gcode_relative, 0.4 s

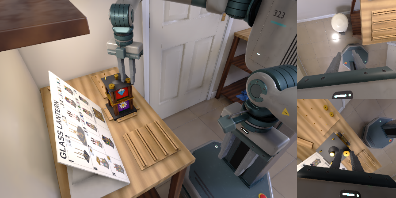R 520 -336 190, 0 0 -100, -69 73 0, 32. L 407 140 178, 0 0 -100, 6 -100 0, 46. Base. Camera 719 265 630, -33 -67 -66, -90 45 -1

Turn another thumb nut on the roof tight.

T1 G91 G1 X-0.8 Y0.0 Z-0.1 A0.0 B0.1 C-35.0 S13.5
